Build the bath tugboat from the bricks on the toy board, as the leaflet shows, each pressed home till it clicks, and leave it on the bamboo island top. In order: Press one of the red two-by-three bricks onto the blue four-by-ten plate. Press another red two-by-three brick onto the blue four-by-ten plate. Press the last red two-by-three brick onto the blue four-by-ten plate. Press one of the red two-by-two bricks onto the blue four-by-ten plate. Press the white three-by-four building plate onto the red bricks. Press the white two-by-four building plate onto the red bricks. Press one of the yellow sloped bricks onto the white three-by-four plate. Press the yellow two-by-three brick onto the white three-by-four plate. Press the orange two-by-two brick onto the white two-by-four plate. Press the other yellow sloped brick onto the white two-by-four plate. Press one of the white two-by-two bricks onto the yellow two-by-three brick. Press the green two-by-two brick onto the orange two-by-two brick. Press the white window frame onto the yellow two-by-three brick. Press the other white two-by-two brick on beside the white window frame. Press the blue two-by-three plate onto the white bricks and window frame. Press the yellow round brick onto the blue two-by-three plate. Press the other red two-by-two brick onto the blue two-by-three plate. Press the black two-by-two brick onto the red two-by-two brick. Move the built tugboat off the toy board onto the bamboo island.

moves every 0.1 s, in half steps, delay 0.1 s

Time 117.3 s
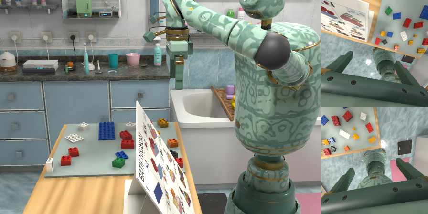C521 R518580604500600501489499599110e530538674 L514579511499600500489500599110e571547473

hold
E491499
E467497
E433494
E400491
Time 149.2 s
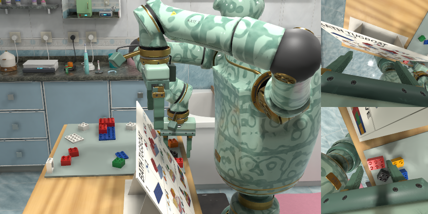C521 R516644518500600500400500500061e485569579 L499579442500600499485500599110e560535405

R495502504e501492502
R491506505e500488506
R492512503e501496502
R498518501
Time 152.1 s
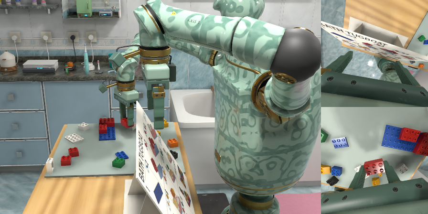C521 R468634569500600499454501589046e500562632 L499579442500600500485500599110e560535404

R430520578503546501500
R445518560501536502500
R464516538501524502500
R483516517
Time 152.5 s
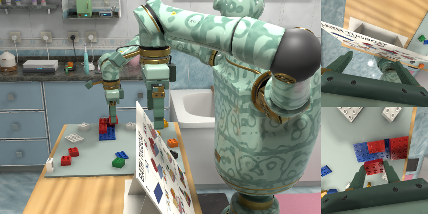C521 R455638583500600499482501598046e501566635 L499579442500600499485500599110e560535405

R495514504
R502510499
hold
hold
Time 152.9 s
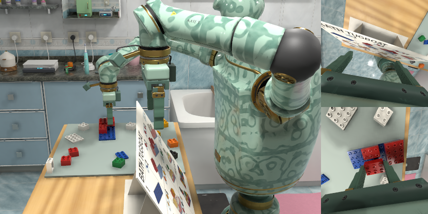C521 R453641584500600500485500599046e501567634 L499579442500600500485500599110e560535404

hold
R501502497
R502508495
R502520495
R501530497
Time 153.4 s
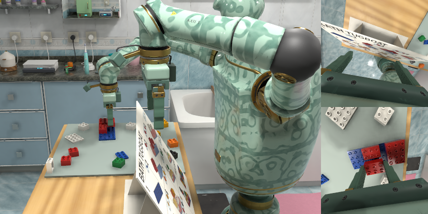C521 R454642584500600500485500599046e501568634 L499579442500600499485500599110e560535405

R500524500
R498512501
R500508500
R500510500
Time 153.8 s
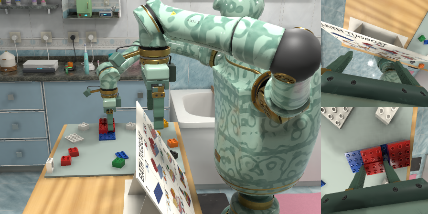C521 R453647583500600500485500599046e500570633 L499579442500600499485500599110e560535405

R500514500
R502522499
R502528499
R502528499
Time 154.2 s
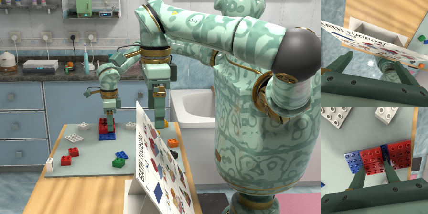C521 R453648583499600500485500599046e500570633 L500579442500600500485500599110e560535405

hold
R503528501499500498500
hold
hold
R500514500
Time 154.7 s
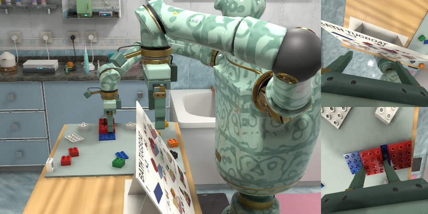C521 R453648583499600500485500599046e500571633 L500579442500600500485500599110e560535404

R500504500499500498510
R500500500499500498509
hold
hold
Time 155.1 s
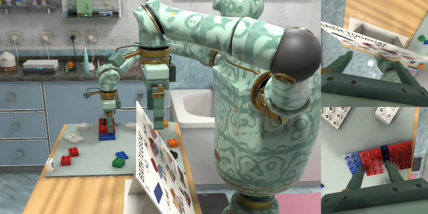C521 R453648583500600500485500599055e500571633 L499579442500600500485500599110e560535405

R502492499
R502464499
R500434500
R502428499
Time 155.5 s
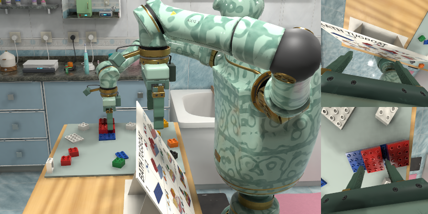C521 R453641583500600500485500599055e501567634 L499579442500600499485500599110e560535405

R502440499
R500466500
hold
hold
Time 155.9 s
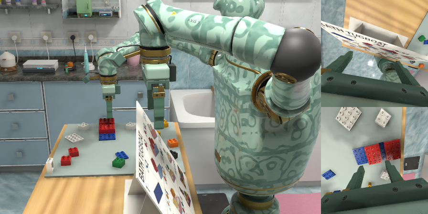C521 R453633583500600500485500599055e502563635 L499579442500600499485500599110e560535405

hold
R503500501
hold
B501504504
B504516513
B507528523
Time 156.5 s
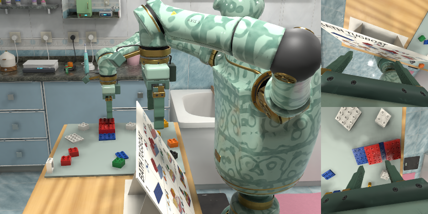C521 R453633582500600499484501599055e500563630 L500578441500600499484501599110e562535401

B509531527
B507525522
B503512511
hold
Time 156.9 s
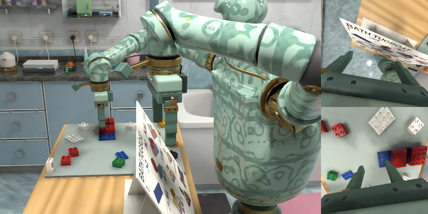C521 R448633558500600501477500597055e493563614 L505580421500600500478500597110e569535389

hold
hold
hold
hold
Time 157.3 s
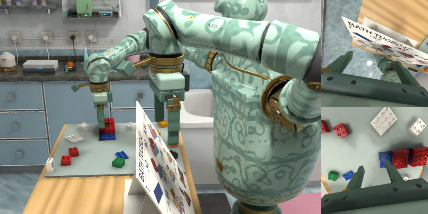C521 R448633559500600500477500597055e493563614 L505579422500600500478500597110e569535389

hold
hold
hold
R499498498500502500490
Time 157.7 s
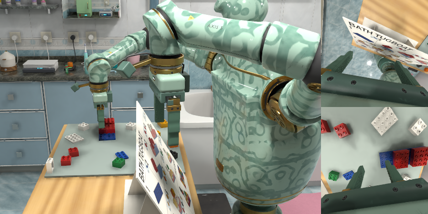C521 R448633560500600500477500597055e493563614 L505579422500600499478501597110e569535390

R496500493500510500500
R490500484500522500500
R479502466500540500500
R471502452500556500500
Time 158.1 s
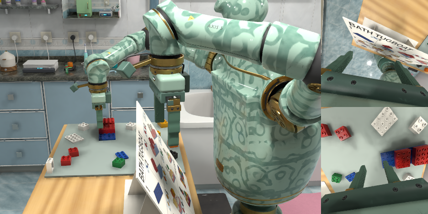C521 R447633557500600500489500599045e490564610 L505579422500600499478501597110e569535390

R467502447500564500500
R467502447501566502500
R467504447499566502500
R467506447499566502500
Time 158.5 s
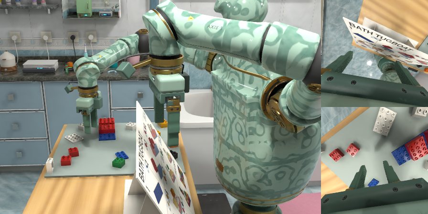C521 R439634546501600500536499593045e484566598 L505579422500600499478501597110e569535390

R467506447501566502500
R467508447501566502500
R465508445499566502500
R465510447499566502500
